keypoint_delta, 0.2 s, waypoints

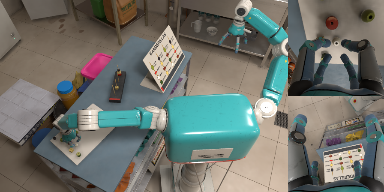R 457 877 1063, 0 100 0, -100 0 -3, 126, tips 0 -73 123, 72 0 123, 0 72 123, -72 0 123. L -484 1247 665, 0 100 1, -17 -1 99, 32, tips 0 23 123, 23 0 123, 0 -23 123, -23 0 123. Base. Camera 1313, -4 78 62, 100 5 0

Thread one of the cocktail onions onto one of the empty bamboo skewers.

R500500500 L501504500501500495499500504t500499500i499500500m500501500r500500500 B500500500
